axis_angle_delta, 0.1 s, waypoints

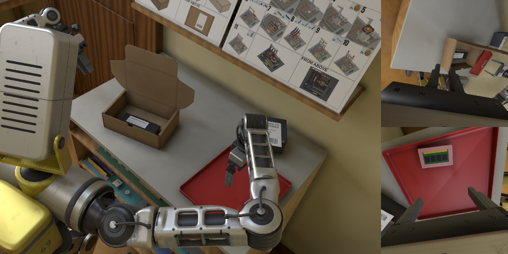R 438 -364 84, 0 0 -100, -97 23 0, 110. L 488 276 168, 4 -57 -82, 6 -82 57, 22. Base. Camera -213 -483 929, 63 29 -72, 49 -87 7

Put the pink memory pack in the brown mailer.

right position: -2.1 -8.4 -1.6; rotation: -0.03 -0.01 -1.00 7.7; gripper: 11.0
left position: -0.1 0.0 0.0; rotation: -0.22 -0.97 -0.07 0.4
base: 0.0 0.0 0.0
